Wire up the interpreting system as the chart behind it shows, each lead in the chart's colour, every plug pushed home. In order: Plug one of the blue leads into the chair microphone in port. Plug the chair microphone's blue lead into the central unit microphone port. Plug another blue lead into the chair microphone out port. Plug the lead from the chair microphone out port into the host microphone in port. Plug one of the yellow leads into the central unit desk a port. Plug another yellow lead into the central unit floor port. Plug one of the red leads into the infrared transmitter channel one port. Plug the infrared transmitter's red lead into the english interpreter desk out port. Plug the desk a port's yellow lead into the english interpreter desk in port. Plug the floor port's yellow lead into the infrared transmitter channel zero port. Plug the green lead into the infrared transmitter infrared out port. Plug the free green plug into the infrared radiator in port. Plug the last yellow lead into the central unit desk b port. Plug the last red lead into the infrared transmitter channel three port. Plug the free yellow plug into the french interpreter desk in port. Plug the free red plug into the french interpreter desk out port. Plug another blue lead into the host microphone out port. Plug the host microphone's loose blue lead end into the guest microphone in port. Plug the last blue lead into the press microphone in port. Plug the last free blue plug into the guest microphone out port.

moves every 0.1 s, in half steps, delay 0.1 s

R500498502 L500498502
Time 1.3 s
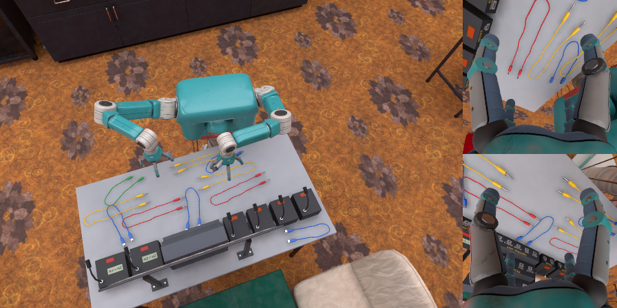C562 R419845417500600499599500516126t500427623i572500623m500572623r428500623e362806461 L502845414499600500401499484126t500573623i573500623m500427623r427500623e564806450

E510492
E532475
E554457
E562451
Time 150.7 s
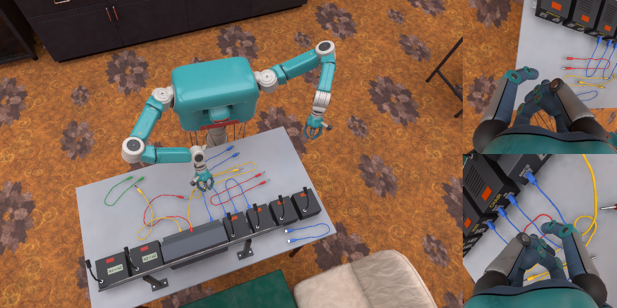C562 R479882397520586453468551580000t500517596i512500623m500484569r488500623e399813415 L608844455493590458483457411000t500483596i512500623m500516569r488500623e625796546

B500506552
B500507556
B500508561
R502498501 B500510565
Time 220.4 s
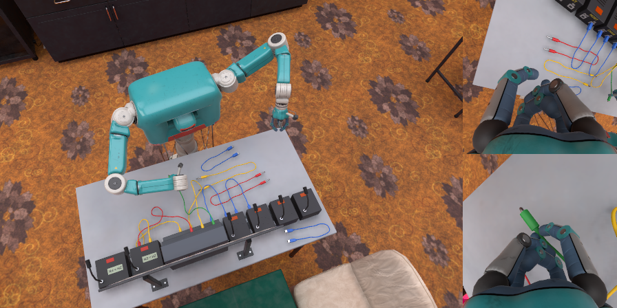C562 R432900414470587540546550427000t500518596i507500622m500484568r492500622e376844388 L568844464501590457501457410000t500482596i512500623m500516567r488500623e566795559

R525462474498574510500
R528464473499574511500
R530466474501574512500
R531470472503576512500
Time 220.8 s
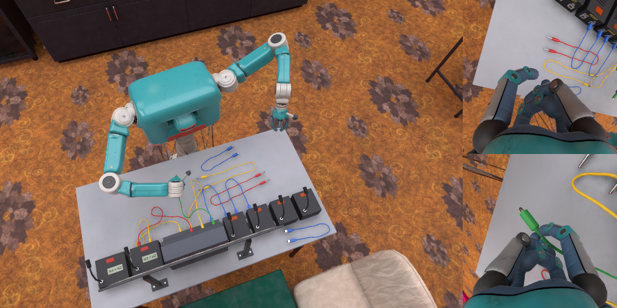C562 R438891408489586550496550414000t500518596i507500622m500484567r492500622e372841387 L568844464501590457501457410000t500482595i512500623m500516567r488500623e566795559

R532472471504576511500
R533474471505574509500
R532476473506574510500e480486500
R533476471507574508500e480484500
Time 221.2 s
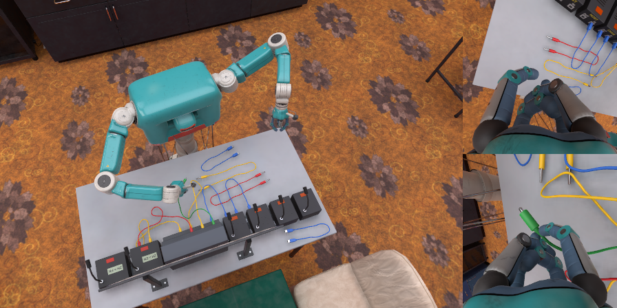C562 R446886402512584553447551432000t500518596i507500622m500484568r492500622e368838387 L568844464501590457501457410000t500482596i512500623m500516567r488500623e566795559

R533476471508574506500
R533476471508576506500
R534478474509576504500
R534476474510574502500
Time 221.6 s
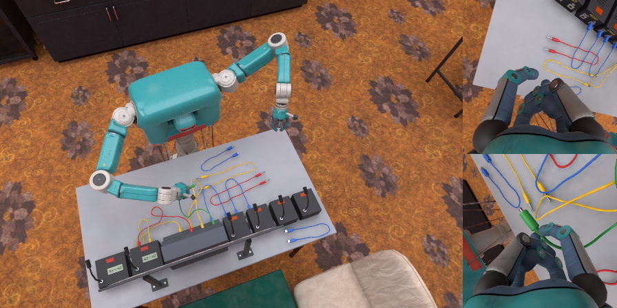C562 R454881395536582545417550474000t500518596i507500622m500484568r492500622e364835387 L568844464501590457501457410000t500482596i512500623m500516567r488500623e566795559

R534476474511574501500
R535476472511576501500
R534478474512576499500
R534476474511576496500
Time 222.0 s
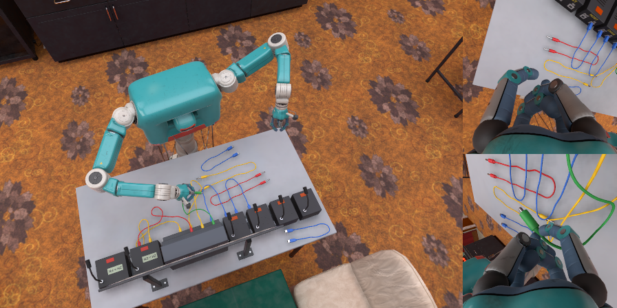C562 R462876389555580525417549526000t500518596i507500622m500484567r492500622e361832387 L568844464501590457501457410000t500482595i512500623m500516567r488500623e566795559

R534476474511576496500
R535476472510576494500
R537480473508576493500
R539480468508576493500
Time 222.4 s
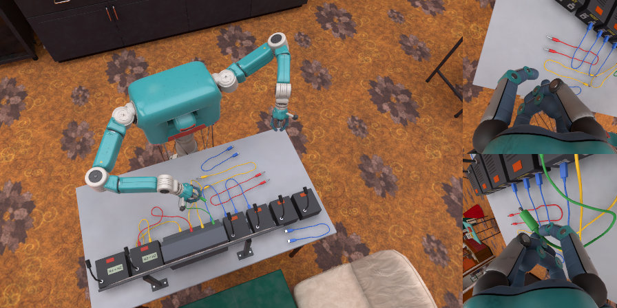C562 R470871382564576497446548569000t500518596i507500622m500484568r492500622e363827386 L568844464501590457501457410000t500482596i512500623m500516567r488500623e566795559

R543480461506572492500
R546484444503558493500
R545492433503538495500
R533502440501520498500e542502500
